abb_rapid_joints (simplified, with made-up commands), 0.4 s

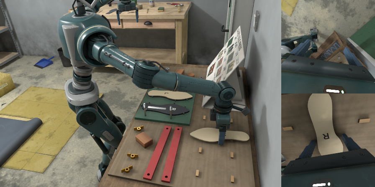R joints 79 74 -99 61 -83 71 15, 424 -611 28, 0 0 -100, -49 -87 0, 89. L joints 98 73 -70 119 -73 113 133, 347 322 286, 0 1 -100, 99 -12 -1, 110. Torso joints 427. Base. Camera -94 -1243 730, 25 81 -53, 94 -34 -8
T_ROB_R: MoveAbsJ [79.3,73.9,-99.4,60.6,-82.7,71.3,14.9], v10, fine, tool0;
T_ROB_R: g_MoveTo 89.0;
T_ROB_L: MoveAbsJ [98.1,72.9,-70.2,119.4,-73.5,112.9,133.2], v10, fine, tool0;
T_ROB_L: g_MoveTo 110.0;
Set_torso [427.4];
Set_base [0.0,0.0,0.0];

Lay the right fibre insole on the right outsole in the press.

T_ROB_R: g_MoveTo 82.0;
Set_base [-0.2,0.0,0.0];
